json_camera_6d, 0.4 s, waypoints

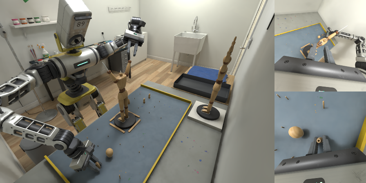R -179 341 607, 51 74 43, -10 55 -83, 16. L -31 -208 718, -12 94 -33, -94 -21 -25, 26. Base. Camera 643, -2 -83 -55
{"right": {"position": [-0.179, 0.341, 0.607], "rotation": [0.853, -0.382, -0.356, -0.099, 0.551, -0.829], "gripper": 0.016}, "left": {"position": [-0.031, -0.208, 0.718], "rotation": [0.305, -0.283, -0.909, -0.945, -0.209, -0.252], "gripper": 0.026}, "base": [0.000, 0.000, 0.000]}

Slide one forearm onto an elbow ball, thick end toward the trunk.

{"right": {"position": [-0.179, 0.329, 0.600], "rotation": [0.853, -0.383, -0.355, -0.098, 0.550, -0.829], "gripper": 0.000}, "left": {"position": [-0.031, -0.208, 0.718], "rotation": [0.305, -0.283, -0.909, -0.945, -0.208, -0.252], "gripper": 0.026}, "base": [0.000, 0.000, 0.000]}
